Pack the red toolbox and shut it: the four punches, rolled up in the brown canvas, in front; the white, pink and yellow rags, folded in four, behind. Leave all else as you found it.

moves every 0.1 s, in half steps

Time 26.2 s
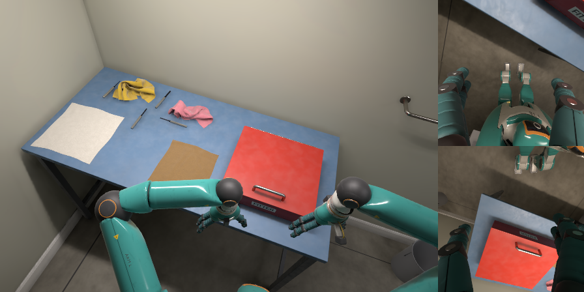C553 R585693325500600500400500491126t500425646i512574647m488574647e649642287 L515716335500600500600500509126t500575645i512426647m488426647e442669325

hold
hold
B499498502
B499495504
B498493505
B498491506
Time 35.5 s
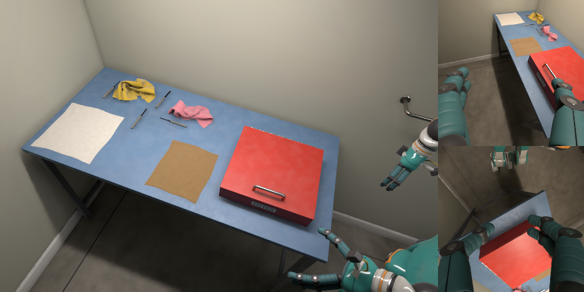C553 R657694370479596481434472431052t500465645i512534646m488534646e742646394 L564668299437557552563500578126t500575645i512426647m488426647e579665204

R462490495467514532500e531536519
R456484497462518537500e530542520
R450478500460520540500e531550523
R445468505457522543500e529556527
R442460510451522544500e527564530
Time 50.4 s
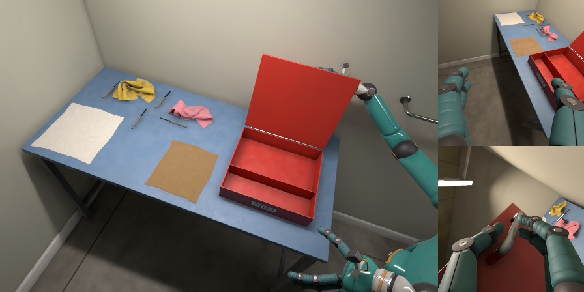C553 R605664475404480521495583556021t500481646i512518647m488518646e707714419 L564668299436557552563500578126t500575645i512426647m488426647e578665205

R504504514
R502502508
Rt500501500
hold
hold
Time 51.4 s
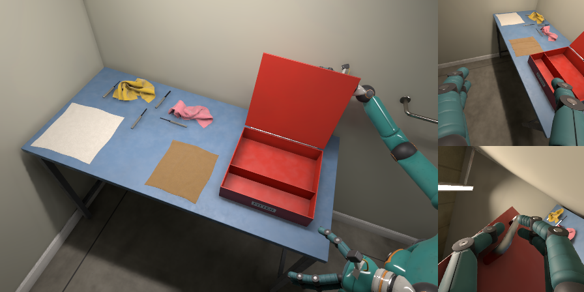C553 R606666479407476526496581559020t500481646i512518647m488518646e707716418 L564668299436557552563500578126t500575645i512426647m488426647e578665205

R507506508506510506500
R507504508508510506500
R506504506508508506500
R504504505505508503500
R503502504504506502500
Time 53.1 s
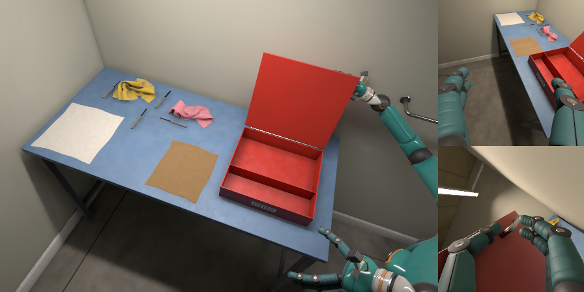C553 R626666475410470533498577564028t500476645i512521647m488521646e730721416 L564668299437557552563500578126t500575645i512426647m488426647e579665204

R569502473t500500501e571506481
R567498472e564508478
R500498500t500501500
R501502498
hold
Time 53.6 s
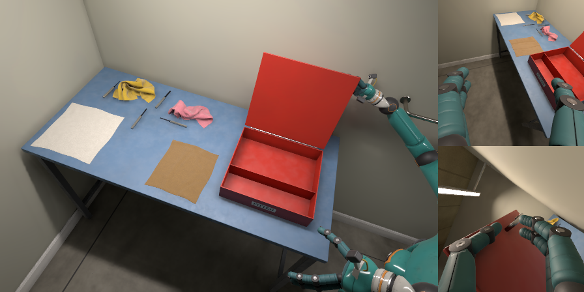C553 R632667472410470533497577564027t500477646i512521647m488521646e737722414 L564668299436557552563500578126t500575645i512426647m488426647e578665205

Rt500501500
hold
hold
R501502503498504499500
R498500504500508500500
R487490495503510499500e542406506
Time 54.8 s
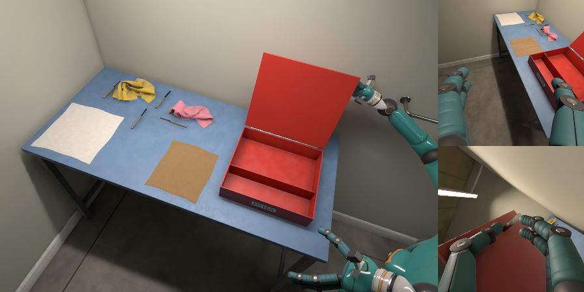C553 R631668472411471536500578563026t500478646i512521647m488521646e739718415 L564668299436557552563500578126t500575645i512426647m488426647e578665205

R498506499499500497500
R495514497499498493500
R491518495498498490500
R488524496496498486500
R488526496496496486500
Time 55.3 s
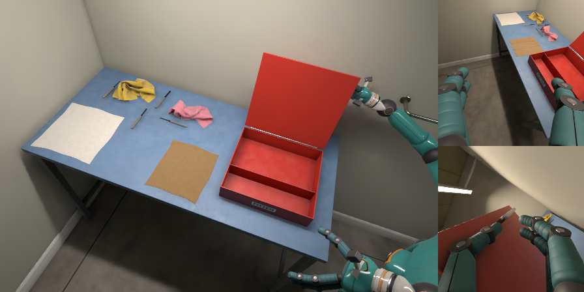C553 R629673472409478535504579561026t500478646i512521647m488521646e741715415 L564668299436557552563500578126t500575645i512426647m488426647e578665205

R488518496496496486500
R490522497496498486500
R493520496498498487500
R497516494498496487500t500499499
R499516493498496487500
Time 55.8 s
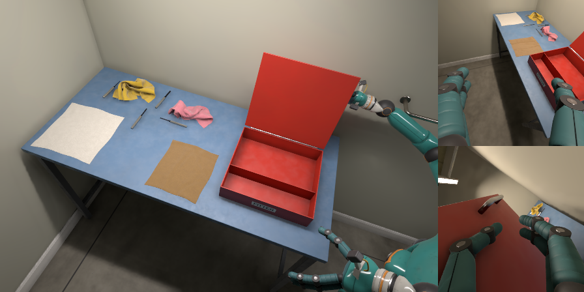C553 R626682470406492532512581557026t500478645i512521647m488521646e741713415 L564667299436557552563500578126t500575645i512426647m488426647e578665205

R500516496498498487500
R501516494499498488500
R501512494498498490500
R501514494498498490500t500500501
R501516494499498488500
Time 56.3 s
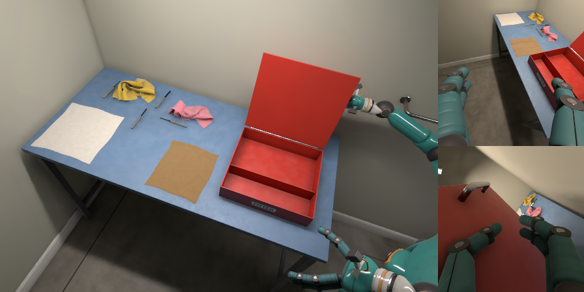C553 R626690468404503529519582554027t500477645i512521647m488521646e742711415 L564667299436557552563500578126t500575645i512426647m488426647e578665205

R502518492498498487500t500501501
R505516491499498488500
R506514489498498490500
R508516489498498490500
R509518487498496490500
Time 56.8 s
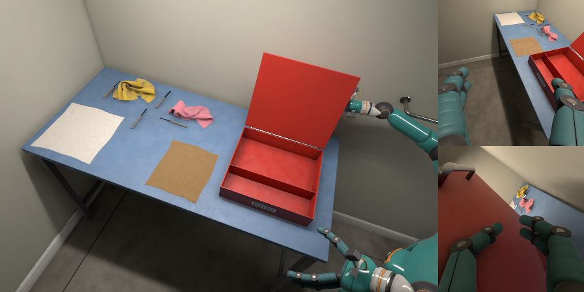C553 R626698466405514526526581552026t500478646i512521647m488521646e744710415 L564668300437558552563500578126t500575645i512426647m488426647e578665205

R509520487498496490500
R508522489497498489500
R507526490498498487500t500499500
R506524489498498490500
R506522489498498490500
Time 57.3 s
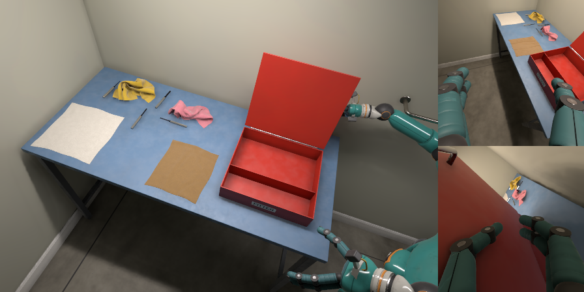C553 R627704464406524523533580551026t500478646i512521647m488521646e746708414 L564668299437558552563500578126t500575645i512426647m488426647e578665205

R506524489497498489500
R502520492498498492500
R500514496498498495500
hold
Rt500499499
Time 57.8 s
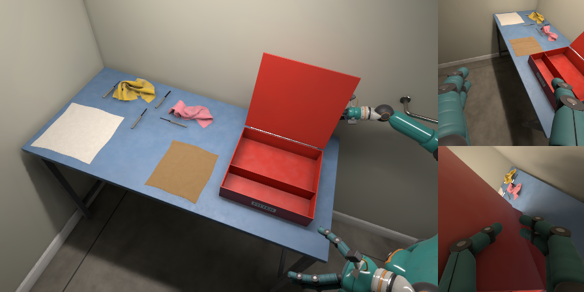C553 R628709462407530520537579549026t500478645i512521647m488521646e746708414 L564668299437558552563500578126t500575645i512426647m488426647e578665205

hold
R499498497
Rt500499500
R501498498
R505506496500500496500
R510514490498498490500t500499501
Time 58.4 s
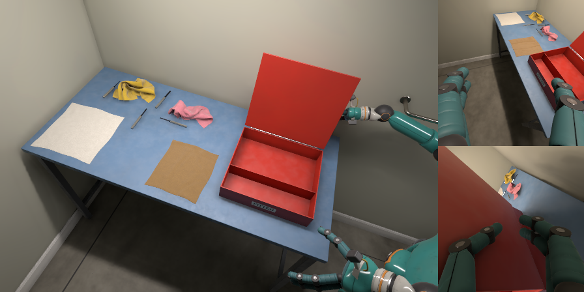C553 R629710461407531520537579549026t500478645i512521647m488521646e746707414 L564668299436557552563500578126t500575645i512426647m488426647e578665205

R515524485496496486500
R518528483495496484500
R520528484495496484500e514476496
R520524484495494484500
R525520484495496484500
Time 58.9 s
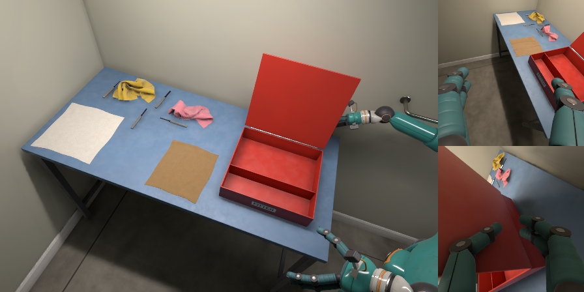C553 R632719457412545514546575547027t500477646i512521647m488521646e749704413 L564668299437558552563500578126t500575645i512426647m488426647e578665204

R528516486497496485500
R535512485499496486500
R505492498501502503500 B500500500
R501486503502502505500t500501500 B500500500
hold
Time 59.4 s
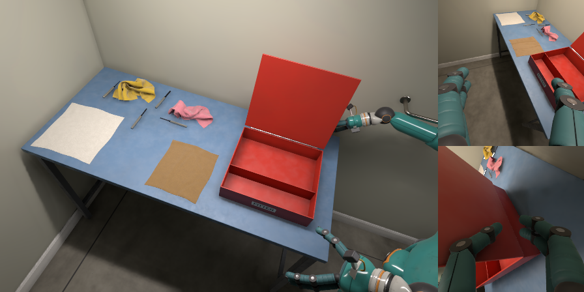C553 R634723454415551510550574545026t500478646i512521647m488521646e750702413 L563668299437558552563500578126t500575645i512426647m488426647e578665204

hold
R504498502t500499500
R501502498500500500500
R499506493
R497510489
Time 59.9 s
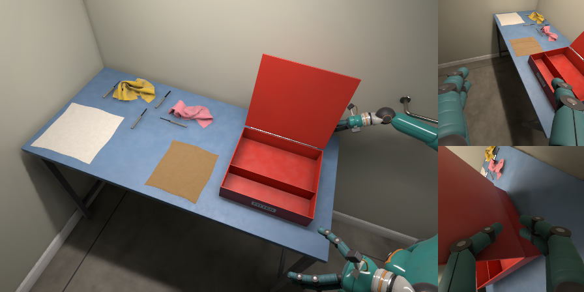C553 R635723454414550511549574545026t500478646i512521647m488521646e750703413 L564668299436557552563500578126t500575645i512426647m488426647e578665205

R493512487
hold
hold
Rt500499499
hold
R500500500500500500500 L500498500
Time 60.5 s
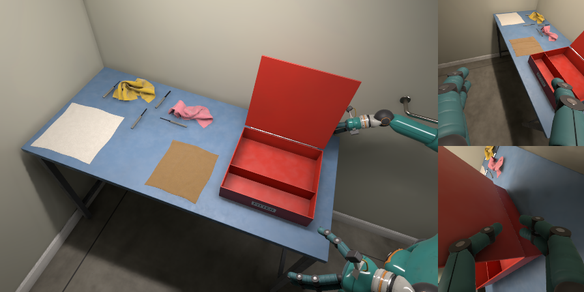C553 R634725452414551510549574545026t500478645i512521647m488521646e750703413 L564668299436558551563500578126t500575645i512426647m488426647e578665204

Rt500499500 L505492507505506503500
L511484517511512506500
L515476526514520508500
Rt500499501 L519470533518524509500
L521468534519526510500
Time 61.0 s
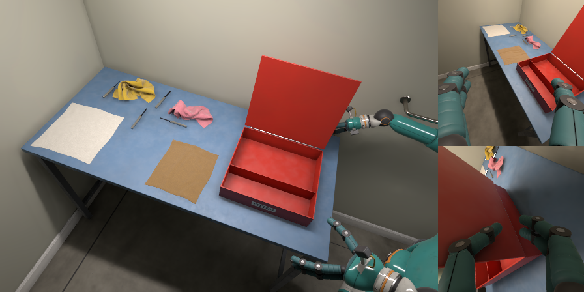C553 R634725453414550510549575545027t500477645i512521647m488521646e750704413 L568662306442547567574496567126t500575645i512426647m488426647e580665202

Rt500500501 L520468535519526510500
L520468535521526511500
L520468535521526511500
L520468535519528510500
L519468537519528510500
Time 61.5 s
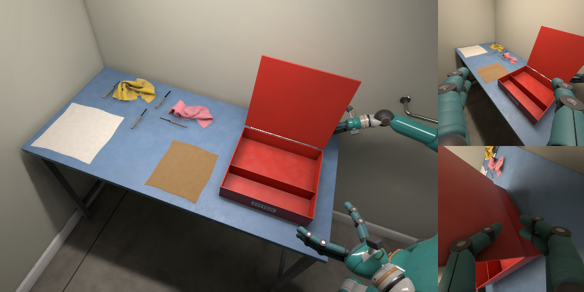C553 R634725453414550510549575545027t500477646i512521647m488521646e750703413 L573653316458527586589494545126t500575645i512426647m488426647e582667199

L519470537521526511500
L520470538521526511500
Rt500500499 L520470535520526509500
L520468535520526509500
L516470534519524510500
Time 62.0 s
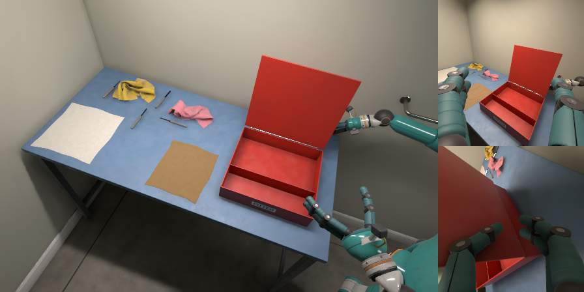C553 R634725453414550510549575545026t500478645i512521647m488521646e750703413 L579644327478507597597496522126t500575645i512426647m488426647e580668201

L515474531518522509500
L512480524514518508500
L508484518511514506500
L506492510
Rt500499501
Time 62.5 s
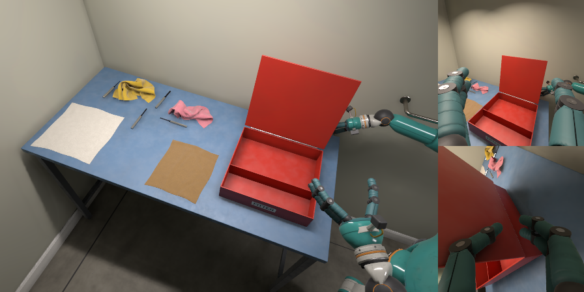C553 R634725453414550510549575545026t500478645i512521647m488521646e750704413 L582640332490497599600500510126t500575645i512426647m488426647e577669205

L501498498
hold
hold
R502504496499500497500 L499506497498496495500
R504508493498498495500 L499514493497490489500
R507514488498498492500 L499520488495484484500
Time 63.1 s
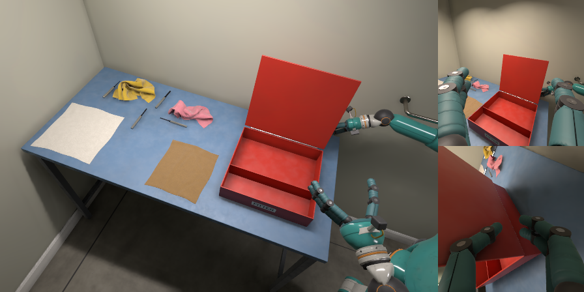C553 R634726452415552509550574544027t500477646i512521647m488521646e750703413 L582641331487498599599496513126t500575645i512426647m488426647e577668204

R508516486498498490500 L500524487492480480500
R508518484498496487500 L500524487493480478500
R508518484498496487500t500500499 L499526488493480478500
R508518484498498487500 L499528488494478477500e498490508
R510518485498498487500 L500526487493478478500
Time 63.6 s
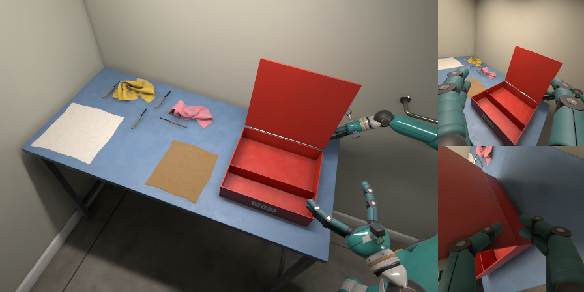C553 R637730448421561505557570543026t500478645i512521647m488521646e750700413 L581648328469508595592478532126t500575645i512426647m488426647e577667205

R510516485497496489500 L500526487493480478500
R512514486497496489500 L500526487492480477500
R513512484497498489500 L498526487492478477500
R514510482498498487500t500500501 L499526488492478477500
R514510482496496486500 L499526488493478478500
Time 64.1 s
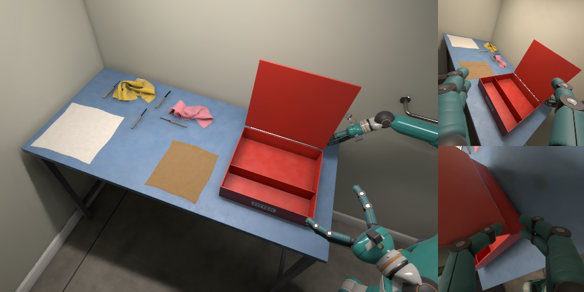C553 R640734444427569501562565543025t500478645i512521647m488521646e751697412 L581655324454523586577463551126t500575645i512426647m488426647e574665211

R512510482495496488500 L499526488493480478500
R512512482497496489500t500498501 L498526487492480477500
R514510478497496489500 L498526487493478476500
R511504479497498489500t500497501 L498524487494478477500
R505500478498498492500t500499500 L498526490493478478500
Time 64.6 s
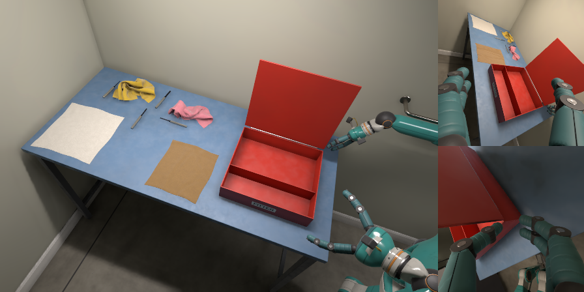C553 R644737439435576496568560542026t500478646i512521647m488521646e751694412 L580663320445538574556452567126t500575645i512426647m488426647e571662219

R500492475498498495500 L499526488492480477500
R494488472 L499526488492480477500
R490484472 L498524487493478478500
R489482474 L497526489493478478500
R491482475 L497526489492478477500
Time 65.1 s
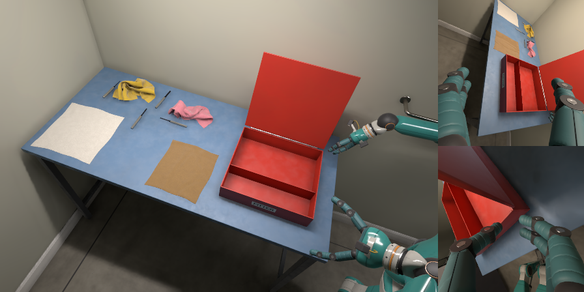C553 R642733431437577495569559542026t500477646i512521647m488521646e751691412 L580670317441555560531447579126t500575645i512426647m488426647e570660226

R492484473 L499526488492480477500
R490484472 L499526488493480478500
R490482472 L497526489494478477500
R492482473 L497524489493478476500e500494513
R492482473 L497526489492480477500
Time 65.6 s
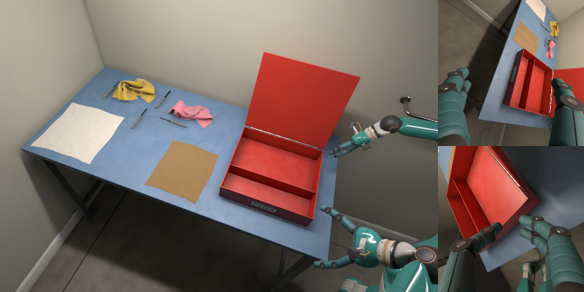C553 R640729424437577495569559542026t500477646i512521647m488521646e750688412 L580678313445571544503449586126t500575645i512426647m488426647e569659231

R492484473 L498526487493480478500
R489482474 L498528487493478478500
R489482474 L497526489492478477500
R491482475 L497526489493480476500
R491480475 L497526489494480477500
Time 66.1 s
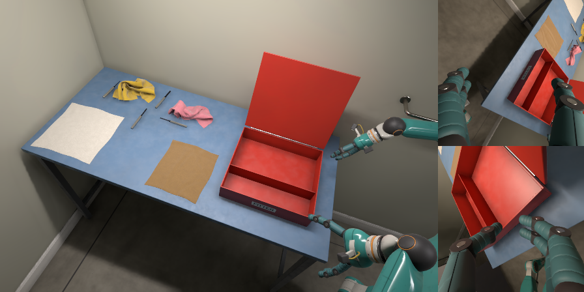C553 R637724417437577495569559542027t500477646i512521647m488521646e748687413 L579685310454584529476457587126t500575645i512426647m488426647e568660233

R491480475 L495526488493478478500
R492480473 L495526488492478477500
R491482475 L497526489492480477500
R491482475 L498526487493480478500
R492482473 L498526487493480478500
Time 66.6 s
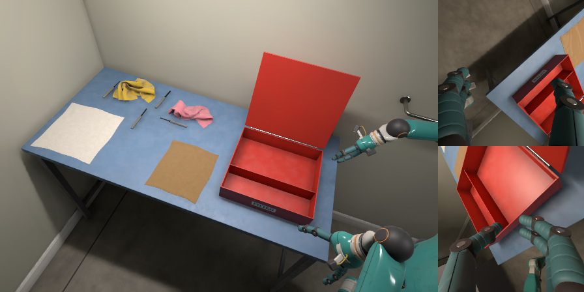C553 R635719410437577495569559542027t500477646i512521647m488521646e745688414 L579693306469594515451470582126t500575645i512426647m488426647e567662233

R491480475 L496526486494478477500
R489480474 L495528488494478477500
R489482474 L495528488493480478500
R491482475 L495526488493480478500
R493482476 L497524489493480478500
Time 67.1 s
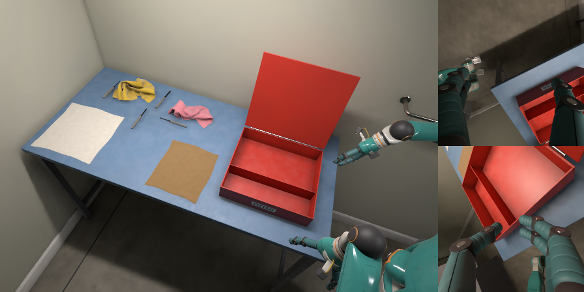C553 R632714403437577495569559542027t500477646i512521647m488521646e740690416 L578700303487599505431488571126t500575645i512426647m488426647e566666231

R493484478 L498522492494484481500
R493486483e489492503 L498518492494486486500
R495490488e496482500 L498514492497490489500
R499494493e503488499 L497508496498494495500
Re500496500 L500504500499498497500
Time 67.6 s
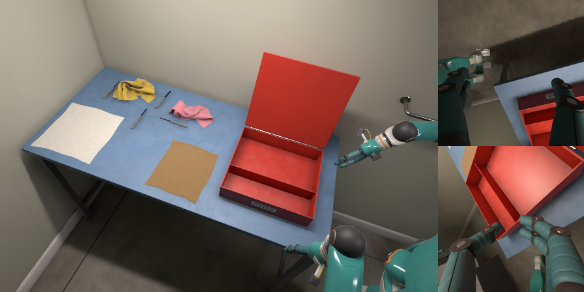C553 R631710398437577495569559542027t500477646i512521647m488521646e737688417 L577705300500600500422499563126t500575645i512426647m488426647e565668230

L502500501
R499500502
hold
hold
hold
B501503498
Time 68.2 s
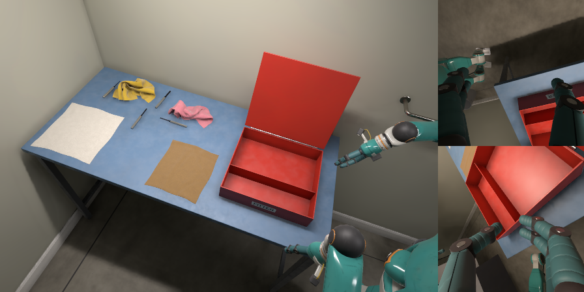C553 R631710399437577495569559542027t500477646i512521647m488521646e737688417 L578705301500600500422500563126t500575645i512426647m488426647e565668230

B501506495
B502509492
B503512489
B504516487
B505518484
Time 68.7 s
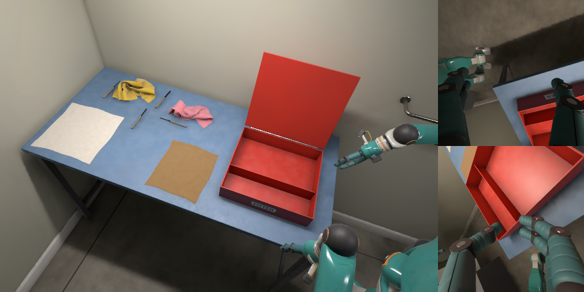C553 R630710397436577497570559539027t500477646i512521647m488521646e737688412 L573705301500600500425500566126t500575645i512426647m488426647e559668231

B505521482
B506524479
B507526478
B508528476
B508531474
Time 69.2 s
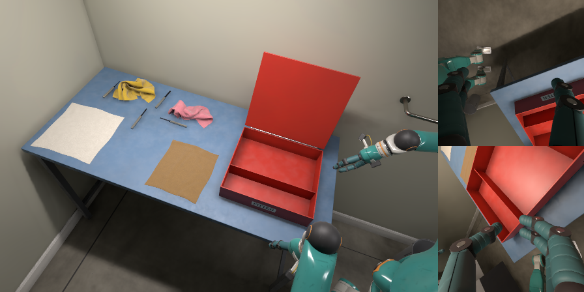C553 R628710393436577503573559533027t500477646i512521647m488521646e736688400 L563705303500600500431500572126t500575645i512426647m488426647e544668234

B508533471
B509534470
B510535469
B510537468
B510538468
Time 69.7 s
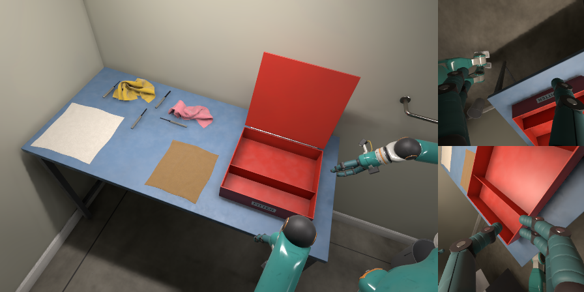C553 R625711389437577510577559525027t500477646i512521647m488521646e734688383 L550705306500600500440500580126t500575645i512426647m488426647e524668239

B510539467
B511539466
B511539466
B510539467
B510539467
